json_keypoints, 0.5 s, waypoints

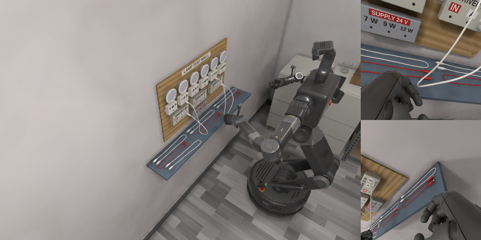R 316 -203 1007, 7 100 -6, 94 -8 -33, 9, tips 17 30 106, 18 64 107, 6 44 74, -10 41 66, -22 39 60. L 401 259 972, 6 -79 -61, -96 -21 17, 7, tips 17 -29 106, 18 -58 108, 6 -44 74, -10 -40 66, -22 -39 60. Base. Camera -177 1452 2149, 49 -54 -68, -77 -64 -5
{"right": {"points": [307.4, -322.1, 1014.2, 302.1, -201.4, 1012.1, 329.4, -203.8, 1002.6], "thumb": [17.3, 29.9, 105.8], "index": [18.0, 64.5, 107.5], "middle": [6.5, 43.5, 74.4], "ring": [-10.0, 40.5, 66.0], "little": [-21.7, 39.1, 60.0]}, "left": {"points": [394.2, 353.3, 1045.0, 388.0, 255.9, 973.9, 414.3, 261.5, 969.2], "thumb": [17.2, -28.8, 106.3], "index": [18.3, -58.5, 108.2], "middle": [6.3, -43.6, 74.4], "ring": [-9.7, -40.1, 65.7], "little": [-21.5, -39.0, 59.6]}, "base": [0.0, 0.0, 0.000]}

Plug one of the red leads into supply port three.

{"right": {"points": [306.9, -322.0, 1014.5, 301.6, -201.3, 1012.4, 328.9, -203.7, 1002.9], "thumb": [17.3, 30.0, 105.8], "index": [17.4, 64.8, 107.3], "middle": [5.7, 43.3, 74.2], "ring": [-10.0, 40.6, 65.3], "little": [-21.5, 39.1, 60.0]}, "left": {"points": [495.2, 309.6, 1046.5, 476.4, 242.9, 948.0, 496.2, 244.5, 945.2], "thumb": [17.4, -35.2, 106.5], "index": [18.5, -56.7, 107.1], "middle": [5.3, -43.6, 74.4], "ring": [-9.7, -40.1, 66.7], "little": [-20.5, -39.0, 59.6]}}
